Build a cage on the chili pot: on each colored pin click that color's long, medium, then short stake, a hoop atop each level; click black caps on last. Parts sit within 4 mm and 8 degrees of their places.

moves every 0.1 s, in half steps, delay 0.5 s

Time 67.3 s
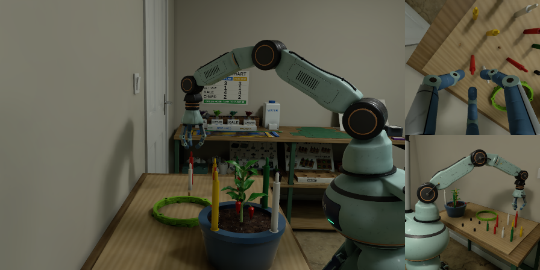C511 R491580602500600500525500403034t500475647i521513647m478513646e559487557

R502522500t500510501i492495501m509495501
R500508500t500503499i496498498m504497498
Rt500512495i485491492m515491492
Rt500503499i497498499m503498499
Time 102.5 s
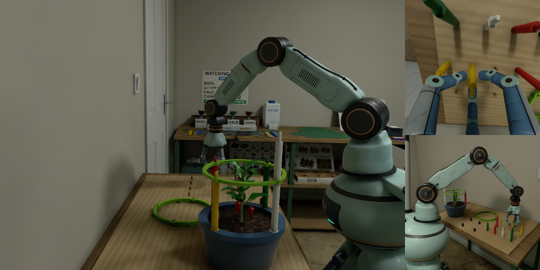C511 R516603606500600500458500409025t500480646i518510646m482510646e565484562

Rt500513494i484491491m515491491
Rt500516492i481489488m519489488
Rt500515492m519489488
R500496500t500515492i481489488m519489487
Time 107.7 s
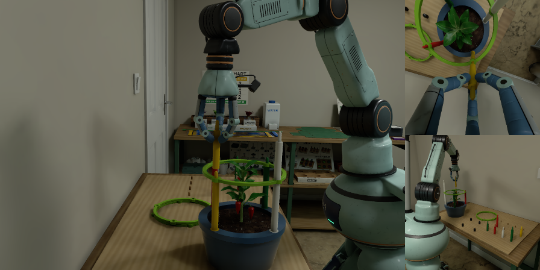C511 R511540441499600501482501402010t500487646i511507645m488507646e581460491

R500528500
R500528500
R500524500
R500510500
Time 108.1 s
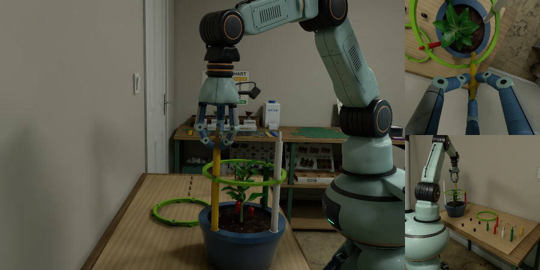C511 R511544441499600501482501402010t500488645i511507645m489507645e580460490

R500498500
R500496500
hold
hold
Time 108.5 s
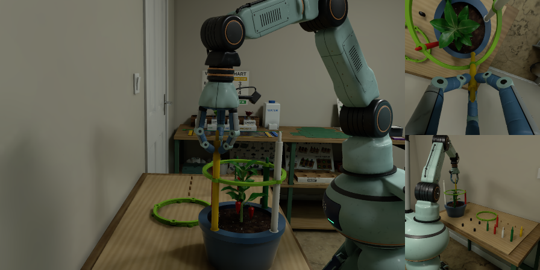C511 R511545441498600500482500402009t500488644i511507644m489507645e580460490

Rt500509495i488493493m513493493
R500500500t500499500i499500500m501500500
Rt500498500i502501500m498501500
Rt500496500i503502500m497502500
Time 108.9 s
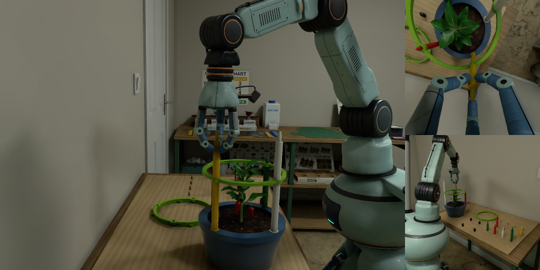C511 R511545441499600501482501402009t500488645i511507645m489507645e580460490

Rt500492500i507504500m493504500
Rt500491501i509505501m491505501
Ri507504501m494503501
Rt500496501
R500494500
R500476500i500500501
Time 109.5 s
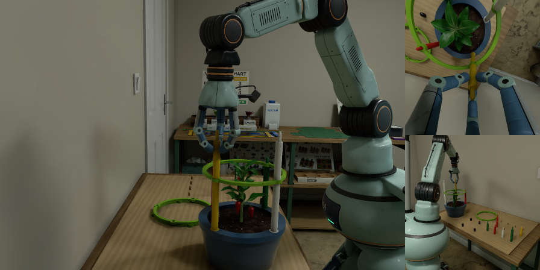C511 R511545441499600501482501402016t500484645i514508645m486509645e580460490

R500452502
R501426506
R506420525
R511442563
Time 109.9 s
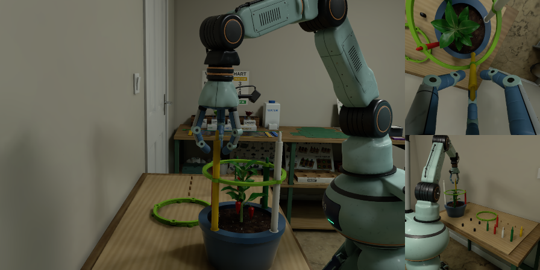C511 R511544441499600501482501402033t500476646i521513646m479512646e580460490

R516470592
R518492605
R518506605
R516514604
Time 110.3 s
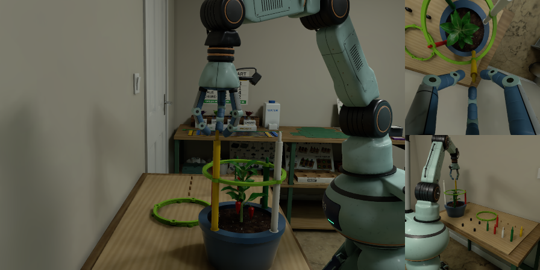C511 R511532443499600501482501402033t500475646i521513647m479512646e582459492

R516518604500498500500
R518522605
R518524603502498498500
R518526603
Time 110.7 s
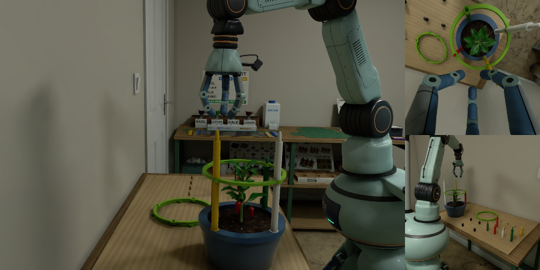C511 R515527463499600500482500402033t500475646i521513647m479512646e590452502

R516526602502498500500
R516528602
R516530602502498500500
R516532602
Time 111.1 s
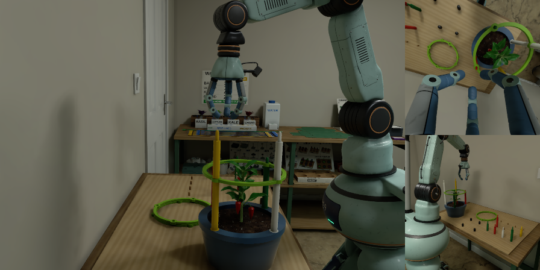C511 R519532489499600500483500401033t500475646i521513647m479512646e600446513

R516532602502498498500
R516534601
R516534601502498500500
R516536602
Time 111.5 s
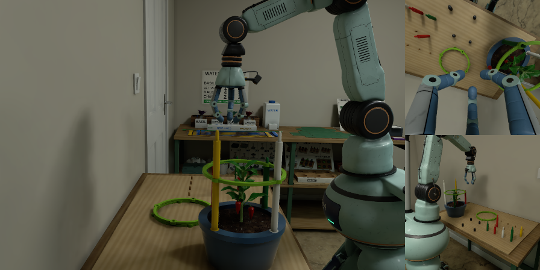C511 R523537509499600500484499401033t500475646i521513647m479512646e604445516

R516536602
R516536601502498498500
R514538600
R514538600502498500500
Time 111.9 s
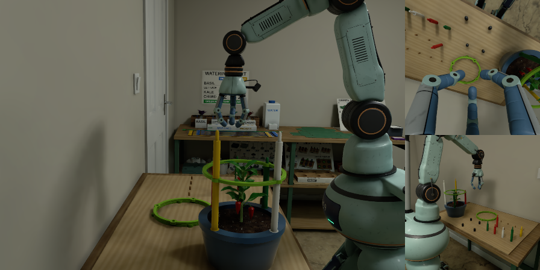C511 R527545531499600500486500401033t500475646i521513647m479512646e605445519

R514540600
R514540600
R514542600502498498500
R514544600
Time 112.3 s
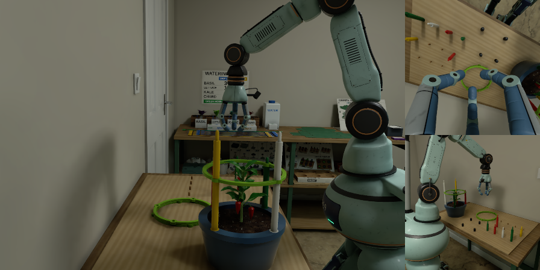C511 R531552553500600499487499401033t500475646i521513647m479512646e601446523

R514546600502498500500
R515548598
R513548596502498500500
R514552594
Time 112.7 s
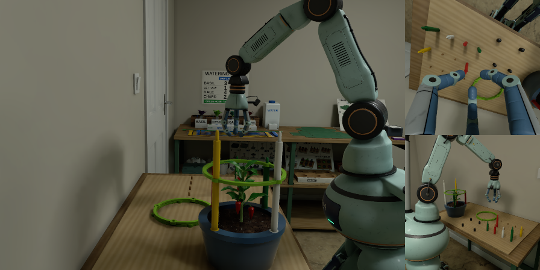C511 R535562578500600499489499401033t500475646i521513647m479512646e592451535

R513554586
R511554573
R508550554
R503540531
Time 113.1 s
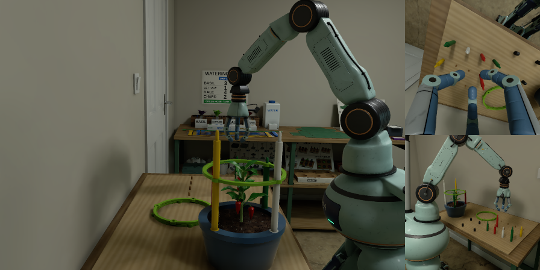C511 R538573600500600499490499401033t500475646i521513647m479512646e586458548

R499526514
R499512506
hold
hold
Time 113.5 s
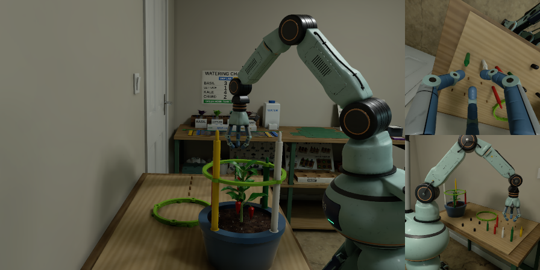C511 R541583614500600499490499400033t500475646i521513647m479512646e583465559

R500516498
R500536498500498500500
R500552500
R500562502i499499499
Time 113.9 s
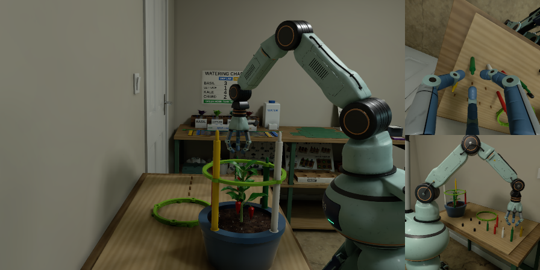C511 R541588618500600500490500400033t500475646i521513647m479512646e581470563

R500554500t500503499i494496498m505497498
R500538500t500504500i496497500m504498500
R500520500t500505500i498499500
R500508500t500507498i492496497m508495497
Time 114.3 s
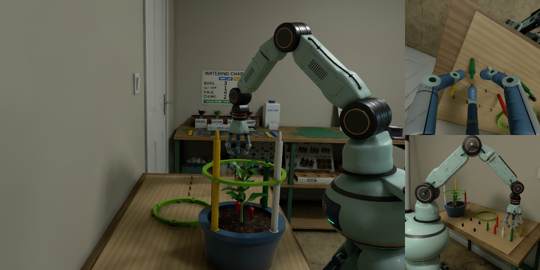C511 R542594617500600499491499400033t500475646i521513647m479512646e579473565

R500502500t500503500i497498500m503498500
Rt500503501i497499501m503499501
Ri499500502m500500502
Rt500503501i498499501m502499501
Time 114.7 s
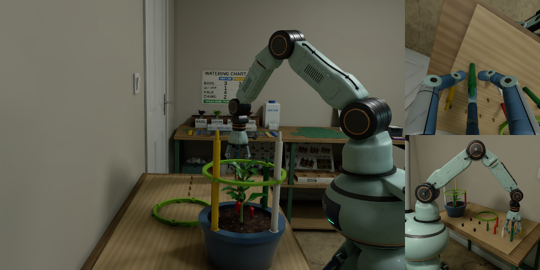C511 R542603617500600499491499400025t500478646i517510646m482510646e576477568

Rt500506497i492495496m508495496
Rt500514493i482489489m518490489
Rt500511494i485491491m515491491
Rt500511494i485492491m515491491
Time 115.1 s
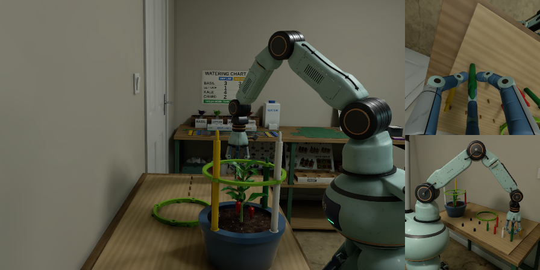C511 R541604617500600500491500400017t500483647i514508646m486508646e576478569

R500496500t500513493i484491489m516491490
R500482500i483491490
R500462498t500513493i483490489m517490489
R501432492t500514493i482490489m518490489
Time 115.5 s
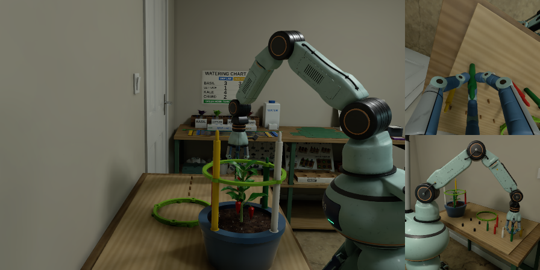C511 R541604617500600500491500400011t500486646i511506646m489507645e576478569

R501408484
R500404465
R502408445
R503420429
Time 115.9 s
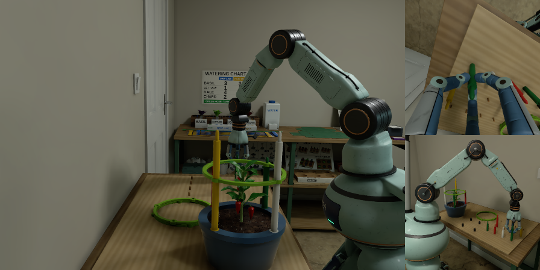C511 R541601617500600500491500400010t500486645i511506645m489507645e577477568

R500430419t500513493i483490489m516490489
R502438409
R501444405
R502450401
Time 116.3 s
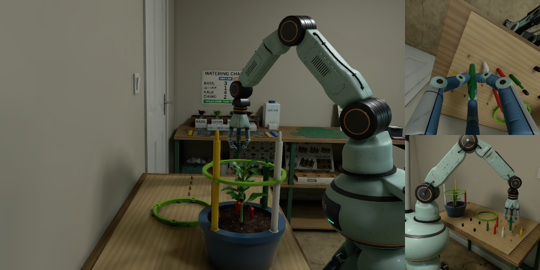C511 R542582612499600500491500400010t500486645i511507646m489507645e582466559

R502454401
R502456399
R502458397
R502460397
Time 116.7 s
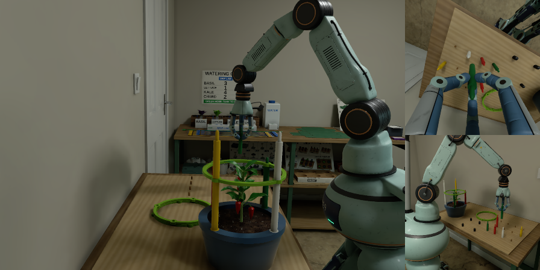C511 R542565591499600501491501400010t500486645i511506646m489507645e592452540

R500462396
R501464394
R503466395
R503466393
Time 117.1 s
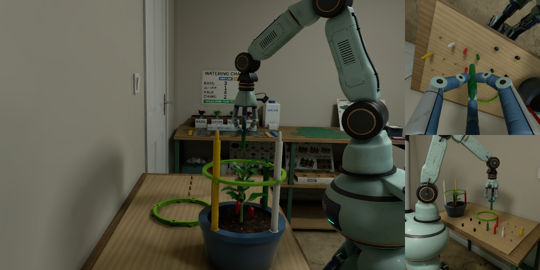C511 R543555569499600501491501400010t500486645i511506646m489507645e603446526

R501468394
R501470394
R501472392
R501474392
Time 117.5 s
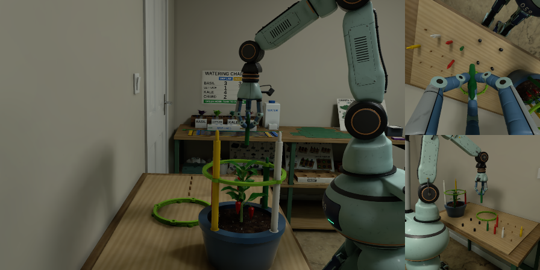C511 R543548549499600501491501400010t500486645i511506646m489507645e612443519

R501474391
R501476391
R501480391
R501484391
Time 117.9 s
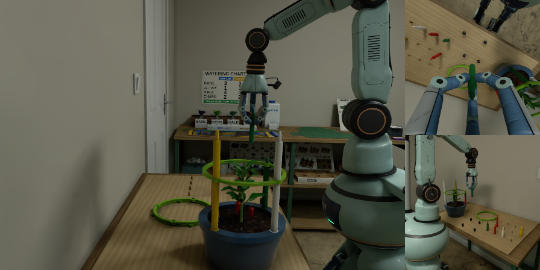C511 R543541526499600501491501400010t500486645i511506646m489507645e622442517

R501490391
R502500401496500497500
R501510417
R499520447
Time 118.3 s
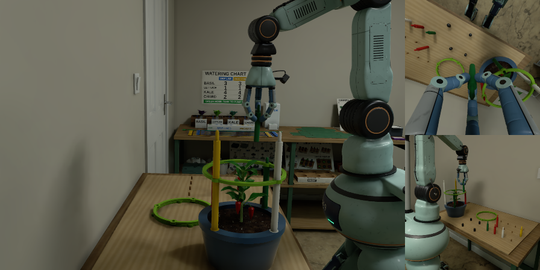C511 R544535499499600501491501400010t500486645i511506646m489507645e623442519

R499524473
R500516490
hold
hold
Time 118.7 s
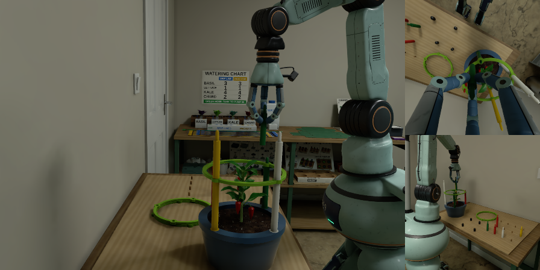C511 R544534480500600501491501400010t500486645i511506646m489507645e618442518

hold
R511502504
R519506507
R515508507
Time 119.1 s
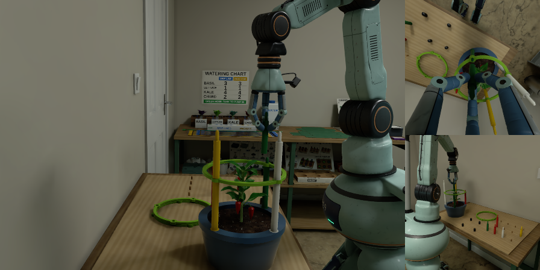C511 R544538475500600500491500400010t500486645i511506646m489507645e614443516

R506512503t500515491i480488486m519488487
R500516500t500518490i477487483m522486484
R498520500i476486483
R500522500
R500524500
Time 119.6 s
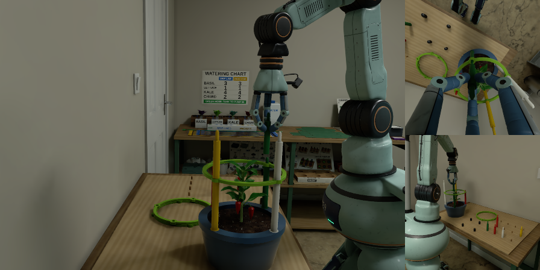C511 R547538476500600500491500400010t500486645i511506646m489507645e616443517

R500526500
R500528500
R500526500500500500500
R500520500t500518490m523487484
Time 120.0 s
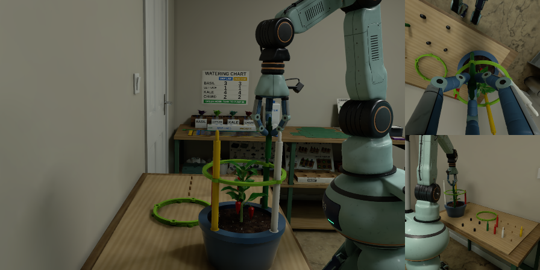C511 R547542476500600500491500400010t500486645i511506645m489506645e615443517

R500508500
R500494500
R502494500
hold
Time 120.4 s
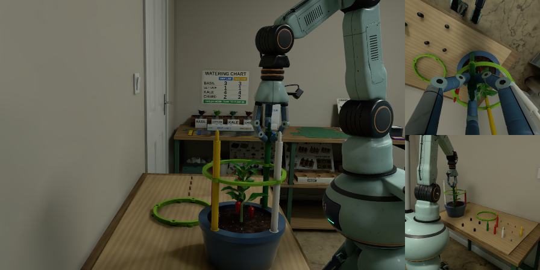C511 R547545476500600499491499400009t500487645i510506645m489506645e614443516

hold
Rt500514493i482489488m519489488
R500498500t500505498i493496497m507496497
Rt500499500i501500500m499500500
